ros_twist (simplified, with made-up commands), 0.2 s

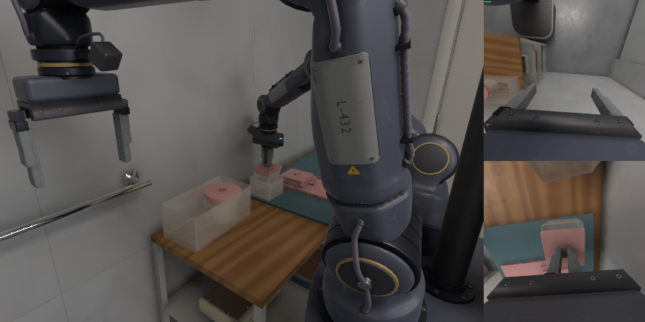R 583 -330 141, 0 -1 -100, 100 -4 0, 11. L 405 398 387, 0 0 -100, 0 100 0, 110. Base. Camera -13 568 534, 59 -73 -34, -78 -63 0

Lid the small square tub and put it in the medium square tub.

right_twist: {linear: {x: 0.003, y: 0.001, z: -0.110}, angular: {x: 0.00, y: 0.00, z: 0.00}}
right_gripper: {position: 0.000}
left_twist: {linear: {x: 0.000, y: 0.000, z: 0.000}, angular: {x: 0.00, y: 0.00, z: 0.00}}
left_gripper: {position: 0.110}
cmd_vel: {linear: {x: 0.000, y: 0.000}, angular: {z: 0.00}}
